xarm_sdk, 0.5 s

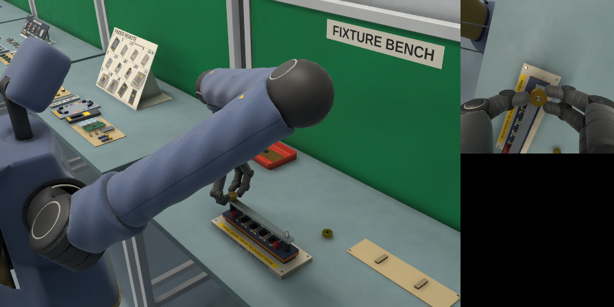R 543 -85 94, 0 1 -100, 91 42 0, 22, tips 0 -23 159, 15 21 159, -15 21 160. Base. Camera -38 -1177 927, 41 77 -49, 87 -50 -5
arm.set_servo_cartesian([542.7, -84.6, 93.9, -179.9, -0.4, 114.8])
arm.set_gripper_position(122)
arm.move_thumb(0.0, -23.4, 158.6)
arm.move_index(15.2, 21.1, 159.5)
arm.move_middle(-15.2, 20.8, 159.8)
base.move(0.0, 0.0, 0.0)

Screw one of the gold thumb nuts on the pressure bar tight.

arm.set_servo_cartesian([543.2, -85.9, 95.2, -179.9, -0.1, 158.6])
arm.set_gripper_position(146)
arm.move_thumb(0.0, -25.5, 158.6)
arm.move_index(15.2, 22.6, 159.5)
arm.move_middle(-15.2, 23.5, 159.9)
